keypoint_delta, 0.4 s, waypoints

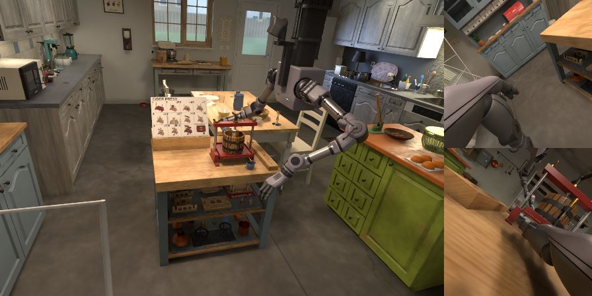R 150 944 1949, 13 88 -46, 24 -48 -84, 29, tips 55 104 74, 30 143 97, 5 153 102, -20 145 97, -44 122 85. L 313 801 1144, 0 100 0, 96 0 26, 96, tips 15 12 123, 26 -105 124, 5 -106 125, -16 -106 122, -40 -102 103. Base. Camera 1653, 3 43 90, 100 -7 0

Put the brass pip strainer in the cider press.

R534512373506496484506483481t501500501i500500500r500500500l500500500 L500500500 B500500500
